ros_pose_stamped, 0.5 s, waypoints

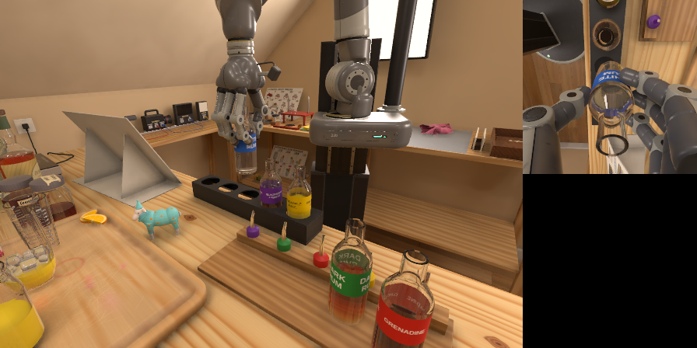R 351 -249 231, 1 0 -100, 91 -42 1, 50, tips 0 -36 178, 30 20 177, 0 37 178, -30 23 177. Base. Camera 947 -42 373, -89 -25 -37, -26 97 -3
pose: {position: {x: 0.3508, y: -0.2486, z: 0.2312}, orientation: {x: 0.842, y: 0.539, z: 0.001, w: 0.002}}
gripper: {position: 0.0496}
thumb: {thumb_x: 0.0000, thumb_y: -0.0355, thumb_z: 0.1775}
index: {index_x: 0.0303, index_y: 0.0200, index_z: 0.1768}
middle: {middle_x: 0.0000, middle_y: 0.0374, middle_z: 0.1781}
ring: {ring_x: -0.0303, ring_y: 0.0228, ring_z: 0.1768}
base: {forward: 0.0000, left: 0.0000, turn_left: 0.000}

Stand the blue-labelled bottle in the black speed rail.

pose: {position: {x: 0.3357, y: -0.2537, z: 0.1686}, orientation: {x: 0.843, y: 0.538, z: 0.000, w: -0.001}}
gripper: {position: 0.0348}
thumb: {thumb_x: 0.0000, thumb_y: -0.0221, thumb_z: 0.1744}
index: {index_x: 0.0303, index_y: 0.0139, index_z: 0.1750}
middle: {middle_x: 0.0000, middle_y: 0.0247, middle_z: 0.1752}
ring: {ring_x: -0.0303, ring_y: 0.0174, ring_z: 0.1754}
base: {forward: 0.0001, left: 0.0000, turn_left: 0.000}
